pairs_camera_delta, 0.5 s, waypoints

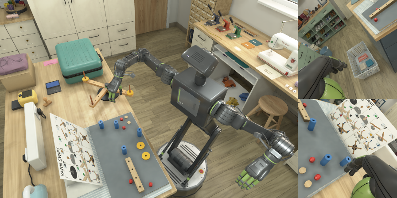R -215 -12 1350, 1 68 73, -54 62 -57, 64, tips 15 7 125, 24 86 126, 7 86 125, -10 40 66, -21 39 60. L 470 368 955, 0 69 72, 86 -37 36, 96, tips 15 12 123, 21 -106 124, 4 -106 125, -13 -107 122, -28 -104 102. Base. Camera 1150, 0 -69 -72

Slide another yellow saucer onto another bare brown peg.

R: position x=-6 y=+128 z=-80 rotation rx=-0.6 ry=-10.7 rz=-11.0 grip=+1 thumb thumb_x=+0 thumb_y=+0 thumb_z=+0 index index_x=+0 index_y=+0 index_z=+0 middle middle_x=+0 middle_y=+0 middle_z=+0 ring ring_x=+0 ring_y=+0 ring_z=+0 little little_x=+0 little_y=+0 little_z=+0 | L: position x=+0 y=+1 z=+0 | base forward=+0 left=+0 turn_left=+0.0
